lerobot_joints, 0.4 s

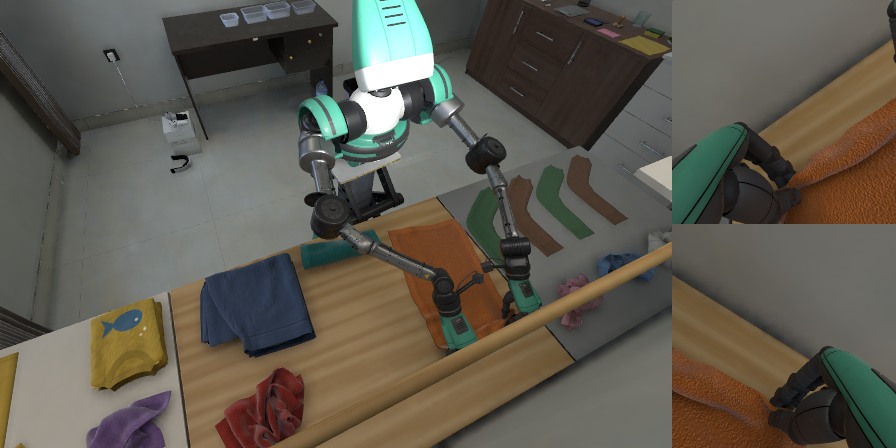R joints 87 27 -95 64 44 -47 70, 725 -149 839, 17 6 -98, 97 -17 16, 0, tips 15 39 125, 22 51 126, 6 50 127, -13 47 122, -28 49 109. L joints 79 12 -77 48 49 -41 36, 737 32 838, 14 -12 -98, -97 17 -16, 3, tips 17 -36 124, 22 -55 127, 7 -53 127, -13 -47 122, -28 -49 109. Torso joints 228. Base. Camera 767 -583 1738, -52 31 -80, 51 86 1
{"right_j1.pos": 87.0, "right_j2.pos": 27.5, "right_j3.pos": -94.6, "right_j4.pos": 64.3, "right_j5.pos": 43.7, "right_j6.pos": -47.3, "right_j7.pos": 69.9, "right_grip.pos": 0, "right_thumb_x.pos": 15.4, "right_thumb_y.pos": 38.5, "right_thumb_z.pos": 125.2, "right_index_x.pos": 21.9, "right_index_y.pos": 51.5, "right_index_z.pos": 126.0, "right_middle_x.pos": 6.1, "right_middle_y.pos": 50.3, "right_middle_z.pos": 126.6, "right_ring_x.pos": -12.6, "right_ring_y.pos": 46.6, "right_ring_z.pos": 121.6, "right_little_x.pos": -27.6, "right_little_y.pos": 48.7, "right_little_z.pos": 109.3, "left_j1.pos": 78.9, "left_j2.pos": 11.7, "left_j3.pos": -76.6, "left_j4.pos": 47.7, "left_j5.pos": 49.4, "left_j6.pos": -40.9, "left_j7.pos": 36.3, "left_grip.pos": 3, "left_thumb_x.pos": 16.7, "left_thumb_y.pos": -35.5, "left_thumb_z.pos": 124.5, "left_index_x.pos": 22.0, "left_index_y.pos": -54.8, "left_index_z.pos": 126.7, "left_middle_x.pos": 7.3, "left_middle_y.pos": -52.7, "left_middle_z.pos": 127.4, "left_ring_x.pos": -12.7, "left_ring_y.pos": -46.7, "left_ring_z.pos": 121.8, "left_little_x.pos": -28.1, "left_little_y.pos": -49.3, "left_little_z.pos": 108.7, "t1.pos": 228.4, "forward.pos": 0.0, "left.pos": 0.0, "turn_left.pos": 0.0}

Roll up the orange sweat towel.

{"right_j1.pos": 86.7, "right_j2.pos": 27.2, "right_j3.pos": -94.5, "right_j4.pos": 63.6, "right_j5.pos": 43.1, "right_j6.pos": -46.5, "right_j7.pos": 69.9, "right_grip.pos": 0, "right_thumb_x.pos": 19.6, "right_thumb_y.pos": 76.4, "right_thumb_z.pos": 105.4, "right_index_x.pos": 18.3, "right_index_y.pos": 30.3, "right_index_z.pos": 116.1, "right_middle_x.pos": 4.9, "right_middle_y.pos": 37.5, "right_middle_z.pos": 119.5, "right_ring_x.pos": -12.6, "right_ring_y.pos": 46.5, "right_ring_z.pos": 121.7, "right_little_x.pos": -27.5, "right_little_y.pos": 48.7, "right_little_z.pos": 109.3, "left_j1.pos": 78.9, "left_j2.pos": 11.4, "left_j3.pos": -76.7, "left_j4.pos": 47.2, "left_j5.pos": 48.5, "left_j6.pos": -40.2, "left_j7.pos": 36.9, "left_grip.pos": 0, "left_thumb_x.pos": 20.2, "left_thumb_y.pos": -71.5, "left_thumb_z.pos": 106.7, "left_index_x.pos": 18.7, "left_index_y.pos": -31.0, "left_index_z.pos": 115.7, "left_middle_x.pos": 5.3, "left_middle_y.pos": -37.7, "left_middle_z.pos": 119.4, "left_ring_x.pos": -12.6, "left_ring_y.pos": -46.5, "left_ring_z.pos": 121.7, "left_little_x.pos": -28.0, "left_little_y.pos": -49.2, "left_little_z.pos": 108.7, "t1.pos": 228.4, "forward.pos": 0.0, "left.pos": 0.0, "turn_left.pos": 0.0}
